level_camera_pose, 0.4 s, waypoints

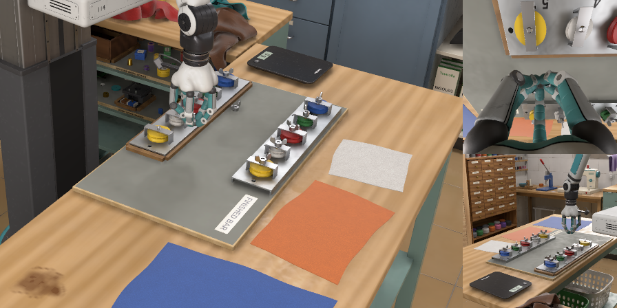R -30 896 1581, 0 100 0, 99 0 14, 13, tips 0 -12 145, 11 -5 145, 9 12 146, -10 13 146, -12 -6 145. Camera 997, 4 53 85, 100 -7 0
R493724645500600500599500514013t500500500i500500500m500500500r500500500l500500500

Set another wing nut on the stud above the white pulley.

R484725666500600500591500540000t500507496i490505494m489489491r510486490l510509493
